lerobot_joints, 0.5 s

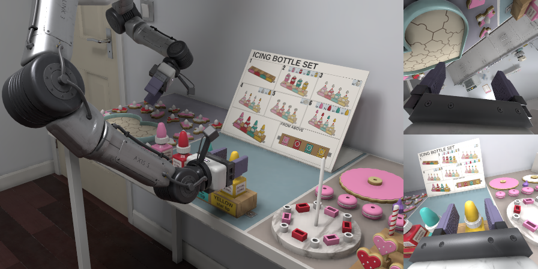R joints 1 51 -53 86 21 41 14, 377 -261 125, 66 75 -2, 75 -66 0, 54. L joints -21 45 -30 122 75 -80 34, 114 181 140, -50 -59 -64, 19 -79 59, 94. Torso joints 693. Base. Camera 363 -1196 570, -6 92 -38, 100 6 0
{"right_j1.pos": 1.0, "right_j2.pos": 51.4, "right_j3.pos": -52.9, "right_j4.pos": 86.5, "right_j5.pos": 20.6, "right_j6.pos": 41.1, "right_j7.pos": 14.4, "right_grip.pos": 57, "left_j1.pos": -21.3, "left_j2.pos": 45.4, "left_j3.pos": -30.4, "left_j4.pos": 121.8, "left_j5.pos": 74.9, "left_j6.pos": -79.7, "left_j7.pos": 33.5, "left_grip.pos": 100, "t1.pos": 692.6, "forward.pos": 0.0, "left.pos": 0.0, "turn_left.pos": 0.0}

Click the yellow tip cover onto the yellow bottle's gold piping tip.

{"right_j1.pos": -0.9, "right_j2.pos": 53.3, "right_j3.pos": -52.2, "right_j4.pos": 87.0, "right_j5.pos": 21.1, "right_j6.pos": 42.9, "right_j7.pos": 14.1, "right_grip.pos": 64, "left_j1.pos": -21.3, "left_j2.pos": 45.3, "left_j3.pos": -30.4, "left_j4.pos": 121.7, "left_j5.pos": 74.9, "left_j6.pos": -79.7, "left_j7.pos": 33.5, "left_grip.pos": 100, "t1.pos": 692.7, "forward.pos": -0.1, "left.pos": 0.1, "turn_left.pos": 0.0}
